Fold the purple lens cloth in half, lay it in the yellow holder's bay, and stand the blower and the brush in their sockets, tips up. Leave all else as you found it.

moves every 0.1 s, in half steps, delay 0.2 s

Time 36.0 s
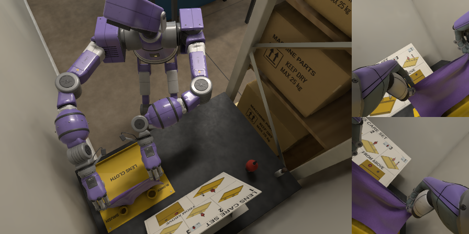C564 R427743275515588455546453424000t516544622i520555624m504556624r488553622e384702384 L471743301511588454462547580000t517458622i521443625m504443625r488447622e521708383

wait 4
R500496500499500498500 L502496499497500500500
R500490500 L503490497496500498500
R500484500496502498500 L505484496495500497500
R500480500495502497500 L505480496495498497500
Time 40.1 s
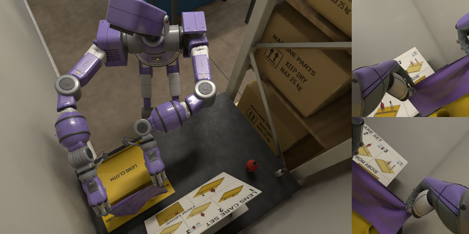C564 R431738269517585450544448426000t516544622i520555624m504556624r488553622e386700379 L476738294513585449463552577000t517458622i521443625m504443625r488447622e525706377

hold
R500504503 L500502503
R500508503 L498506507
R497512505 L495510512
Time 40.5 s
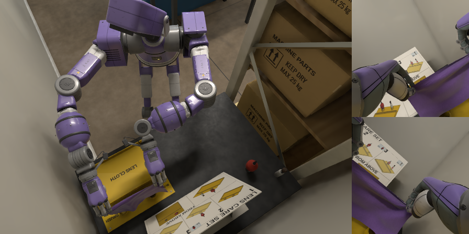C564 R431738269517585450544448426000t516544622i520555624m504556624r488553622e386700379 L476738294513585449463552577000t517458622i521443625m504443625r488447622e525706377

R497518508 L493512517
R497522508 L493516517
R498524507 L493518514501502502500
R498526504503500500500 L494520511
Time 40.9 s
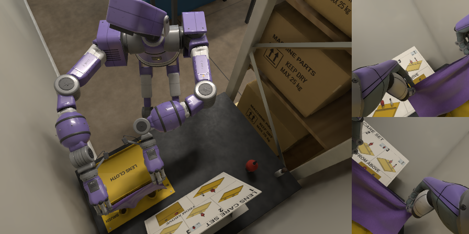C564 R430741270517585450544448426000t516544622i520555624m504556624r488553622e385700380 L474740297513585449463552577000t517458622i521443625m504443625r488447622e525707377

R498526504 L495520510503500500500
R498520501501500502500 L497516508
R498512501 L498510504501500502500
R500506500 L498506501
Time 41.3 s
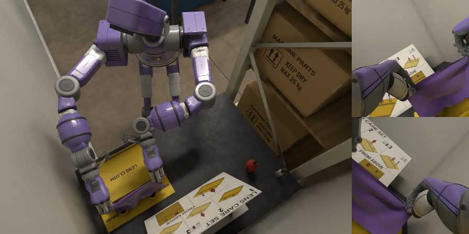C564 R430746271517586451544449426000t516544622i520555624m504556624r488553622e385702380 L473744299513586450463550578000t517458622i521443625m504443625r488447622e525710377

hold
hold
hold
hold
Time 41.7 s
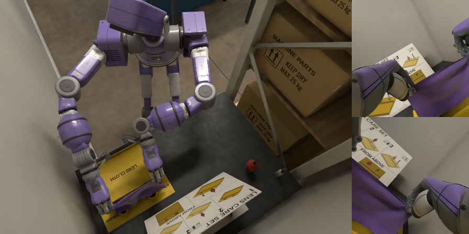C564 R430747271516586451544450426000t516544622i520555624m504556624r488553622e385702380 L473745300512586451463550578000t517458622i521443625m504443625r488447622e525711378

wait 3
R497500505503500500500 L498500504
R492500509 L495502510503500500500
R487498519504500502500 L492504518504500502500
R483500526505500503500 L487504525505500503500
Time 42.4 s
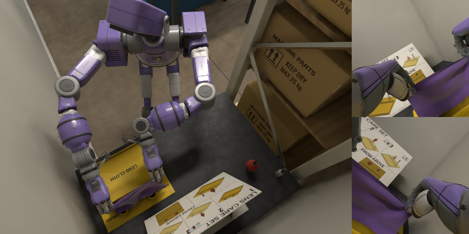C564 R430747272516586452544450425000t516544622i520555624m504556624r488553622e384702380 L473745300512586451463550578000t517458622i521443625m504443625r488447622e525710378

R480500531507500502500 L486504526505500503500e500496500
R478502535507500502500 L483508529505502503500e500496500
R476506537510498502500 L481512533507502505500
R476508537510498502500 L482514534507502505500
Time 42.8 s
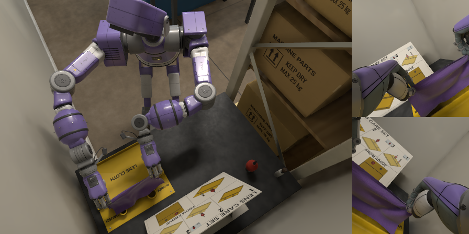C564 R426748278515588456545454423000t516544622i520555624m504556624r488553622e381697382 L470746305510588454462546580000t517458622i521443625m504443625r488447622e525711377

R476514540510498502500 L481516536507502505500
R476514540508498501500 L479518537507502505500
R476520540508498501500 L479522537507502505500
R475524541507498499500 L478526538507504505500
